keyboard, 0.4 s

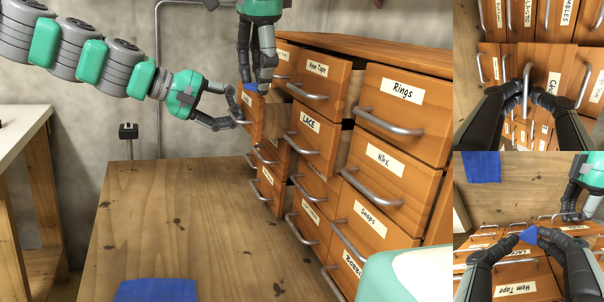R 54 98 533, 8 99 11, -22 -9 97, 29, tips 0 -24 145, 12 22 146, -12 22 147. L 33 194 659, 91 37 21, 36 -93 8, 0, tips 0 0 141, 12 -1 144, -12 -1 144. Camera 404, 2 38 92, 100 -5 0

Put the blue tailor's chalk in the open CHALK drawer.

R> a5 f1 w43 i6 l3 x15 L> a33 s7
